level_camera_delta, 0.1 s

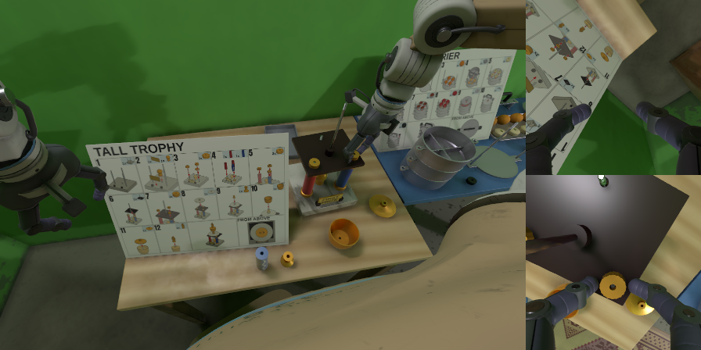R 228 446 389, -9 100 2, 79 6 62, 30, tips 0 -24 146, 0 23 146. L -303 353 188, -18 98 12, -52 1 -85, 45, tips 0 31 146, 0 -30 146. Base. Camera 623, 0 81 59, 100 0 0

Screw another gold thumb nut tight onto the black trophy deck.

R499500501500500500501t500500500i500500500 L500500500500500500501i500500500 B500500500
